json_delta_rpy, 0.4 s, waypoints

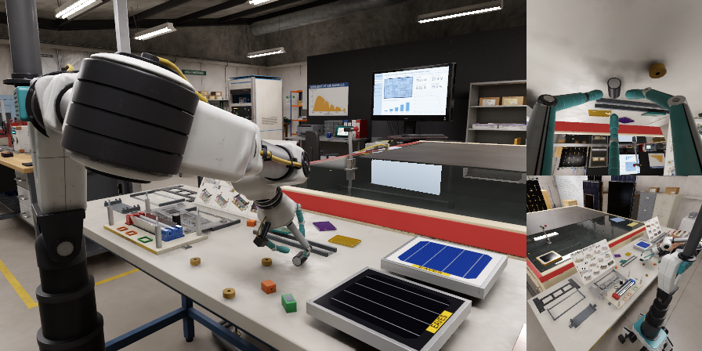R 462 -310 50, 62 27 -74, -1 94 34, 44, tips 0 -28 199, 24 14 199, -25 14 200. Base. Camera -93 -925 374, 59 79 -18, 80 -60 -2

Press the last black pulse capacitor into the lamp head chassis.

{"arm": {"position": {"x": 10.5, "y": 4.3, "z": -28.6}, "index": {"index_x": 0.0, "index_y": 0.1, "index_z": -0.1}, "middle": {"middle_x": -0.1, "middle_y": 0.0, "middle_z": -0.1}}, "base": {"forward": -0.1, "left": -0.1, "turn_left": 0.0}}
